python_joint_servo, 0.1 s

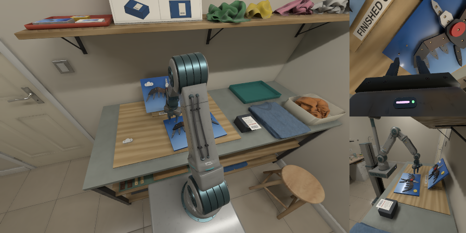R joints -5 32 -6 109 5 40 34, 541 3 915, -1 0 -100, -61 -79 1, 46. Torso joints 532. Base. Head -14 47. Camera 1 130 1543, 66 -17 -73, -25 -97 0
arm.servo_j([-0.094, 0.556, -0.110, 1.905, 0.084, 0.691, 0.595])
arm.gripper.move(0.046)
torso.move(0.532)
base.move(0.000, 0.000, 0.000)
head.move(-0.253, 0.821)

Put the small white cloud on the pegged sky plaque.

arm.servo_j([-0.273, 0.551, -0.151, 1.920, 0.122, 0.686, 0.881])
head.move(-0.252, 0.822)
